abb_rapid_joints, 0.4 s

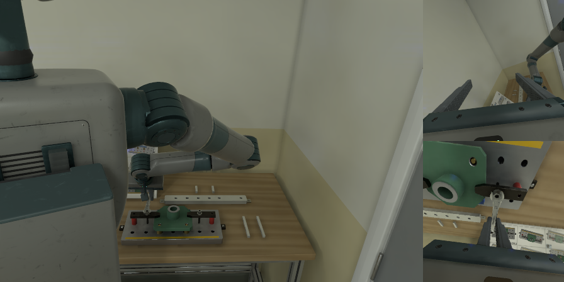R joints 34 56 -73 126 15 -85 96, 506 -334 94, 49 -22 -84, 41 91 1, 12. L joints 50 17 -6 106 101 -82 134, 597 50 615, 4 -100 -7, -94 -1 -35, 128. Torso joints 930. Base. Camera -497 -53 805, 80 -44 -41, -46 -89 6
T_ROB_R: MoveAbsJ [33.7,55.6,-72.8,125.6,14.7,-84.6,96.3], vmax, fine, tool0;
T_ROB_R: g_MoveTo 12.5;
T_ROB_L: MoveAbsJ [49.5,17.1,-6.5,106.3,100.9,-81.9,133.6], vmax, fine, tool0;
T_ROB_L: g_MoveTo 128.0;
Set_torso [930.0];
Set_base [0.0,0.0,0.0];

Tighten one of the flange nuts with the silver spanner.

T_ROB_R: MoveAbsJ [32.9,53.2,-70.7,124.6,16.2,-94.4,107.3], vmax, fine, tool0;
T_ROB_R: g_MoveTo 0.1;
T_ROB_L: MoveAbsJ [49.5,17.1,-6.5,106.5,100.9,-81.8,133.7], vmax, fine, tool0;
Set_base [0.0,0.1,0.0];
